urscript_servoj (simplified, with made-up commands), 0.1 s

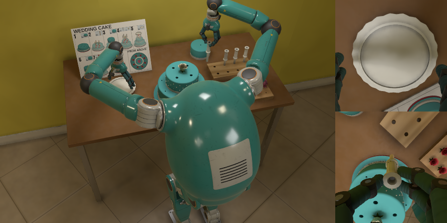R joints 114 78 -59 103 -75 104 19, 496 -243 992, 1 2 -100, -81 -58 -2, 16, tips 0 -17 145, 12 17 146, -12 15 147. L joints 100 61 -71 81 -92 84 85, 596 235 785, 0 0 -100, 74 67 0, 126, tips 0 75 146, 12 -75 147, -12 -75 147. Torso joints 369. Base. Camera -763 486 2104, 61 -24 -76, -37 -93 0
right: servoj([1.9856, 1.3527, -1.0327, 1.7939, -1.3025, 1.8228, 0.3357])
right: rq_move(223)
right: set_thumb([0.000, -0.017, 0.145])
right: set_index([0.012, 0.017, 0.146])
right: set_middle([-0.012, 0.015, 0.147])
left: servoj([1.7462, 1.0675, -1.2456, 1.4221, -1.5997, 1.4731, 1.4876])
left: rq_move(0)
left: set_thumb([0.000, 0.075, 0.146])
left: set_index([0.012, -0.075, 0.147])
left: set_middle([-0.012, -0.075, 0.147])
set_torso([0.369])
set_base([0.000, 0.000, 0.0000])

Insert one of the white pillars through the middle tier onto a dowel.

right: servoj([2.1328, 1.3100, -1.0795, 1.8657, -1.1974, 1.8377, 0.3638])
right: rq_move(252)
right: set_thumb([0.000, -0.009, 0.142])
right: set_index([0.012, 0.009, 0.144])
right: set_middle([-0.012, 0.008, 0.144])
left: servoj([1.7448, 1.0673, -1.2459, 1.4226, -1.6002, 1.4717, 1.4880])
left: set_index([0.012, -0.074, 0.147])
left: set_middle([-0.012, -0.074, 0.147])
set_torso([0.370])
set_base([0.000, 0.000, -0.0001])
